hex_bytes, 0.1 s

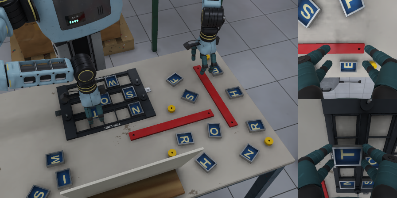R -196 844 618, 0 100 0, -32 0 95, 55, tips 19 -35 131, 19 36 131, -19 36 131, -19 -35 131. L 212 831 849, -1 100 0, -31 0 95, 66, tips 19 41 131, 19 -41 131, -19 -41 131, -19 41 131. Base. Camera 900, 0 78 63, 100 0 0

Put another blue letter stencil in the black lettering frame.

7FB800800800800800A4D8008008008008008008008168018007ED80274580D844800800800687800800800800800800800800800800800800800800800
